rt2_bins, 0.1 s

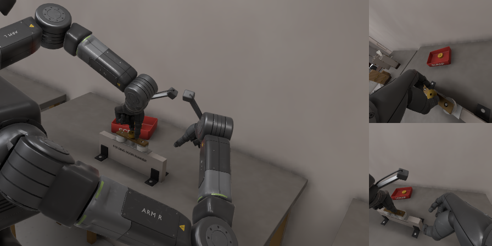R 525 -76 190, -15 65 -74, 98 21 0, 21, tips 15 22 125, 15 72 126, 6 44 74, -10 40 66, -21 39 60. L 507 120 127, 1 0 -100, -38 -92 0, 7, tips 22 -33 124, 17 -64 125, 7 -45 63, -10 -43 56, -22 -42 51. Base. Camera -230 -751 787, 66 59 -47, 70 -70 10

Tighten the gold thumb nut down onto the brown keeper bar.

0 128 128 128 128 128 128 200 128 128 128 128 128 128 128 128 128 128 128 128 128 128 128 128 128 128 128 128 128 255 127 131 130 127 125 130 128 128 128 128 128 128 128 128 128 128 128 128
